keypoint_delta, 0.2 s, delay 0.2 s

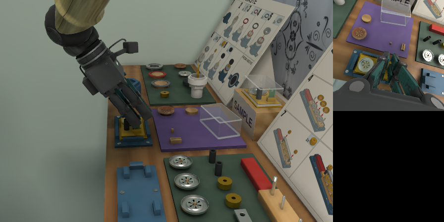R -53 310 680, 55 83 8, 14 1 -99, 8. Camera 369, 1 41 91, 100 -2 0

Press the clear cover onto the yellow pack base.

R504486498495501511500500502
